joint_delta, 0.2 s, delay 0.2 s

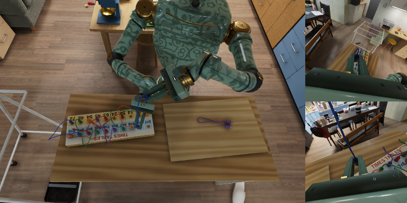R joints 58 24 -61 104 30 -88 -95, 620 -82 1035, 88 8 -47, 10 -100 1, 13. L joints 100 17 -58 81 -125 76 -10, 602 -39 1327, 53 -69 -49, -79 -61 0, 13. Torso joints 355. Base. Camera 877 44 1849, -45 -11 -89, -32 95 4

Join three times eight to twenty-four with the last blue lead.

R462651531612533544486487 L410500481500477418495487 B500500500
